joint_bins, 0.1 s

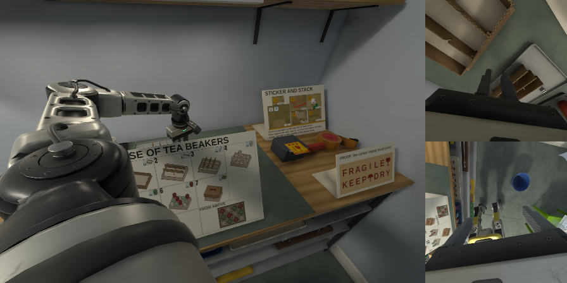R joints 140 45 -109 107 -52 98 -121, 358 -186 398, 0 0 -100, 0 -100 0, 110. L joints 83 93 -101 88 -95 72 -88, 323 585 90, -1 10 -99, -100 -8 0, 22. Torso joints 437. Base. Head 52 36. Camera 93 69 523, 49 63 -59, 79 -61 0

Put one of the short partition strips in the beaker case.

129 127 129 126 129 130 128 255 130 136 128 131 128 127 107 52 125 128 128 128 128 128
